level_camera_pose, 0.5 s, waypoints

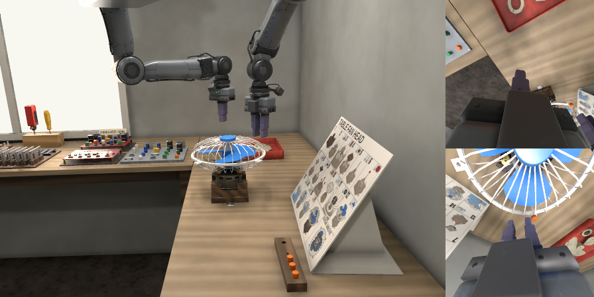R 116 275 1200, 0 100 0, -72 0 69, 23. L -9 266 1451, 0 100 -1, 81 0 -59, 0. Base. Camera 473, -1 26 97, 100 4 0
R529569550500600500428500569023 L498567613500600499581500441000 B500500500

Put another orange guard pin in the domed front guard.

R546578505500600500418500557023 L498567613500600500581500441000
